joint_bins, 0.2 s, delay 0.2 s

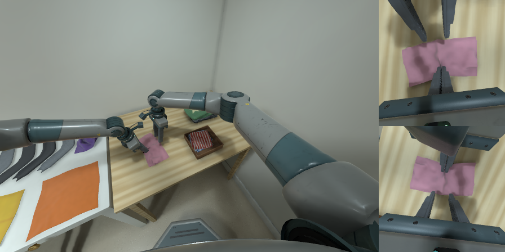R joints 78 2 -92 70 88 -77 -53, 619 123 62, -9 15 -98, 86 51 0, 42. L joints 84 47 -112 111 -107 51 10, 569 203 17, 14 -24 -96, -86 -51 0, 2. Torso joints 734. Base. Camera 136 -7 659, 68 -8 -73, -11 -99 0

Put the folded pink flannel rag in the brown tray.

128 128 128 128 128 128 128 84 132 128 130 131 131 133 129 6 128 128 128 128
